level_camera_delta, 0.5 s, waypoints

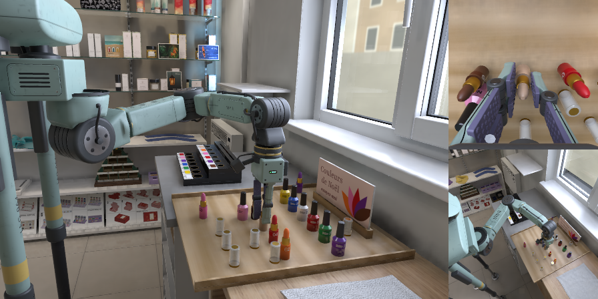R 104 351 732, 0 100 0, 21 0 -98, 19. Base. Camera 402, 1 25 97, 100 -2 0

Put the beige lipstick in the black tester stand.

R496436517500500500495 B500500500
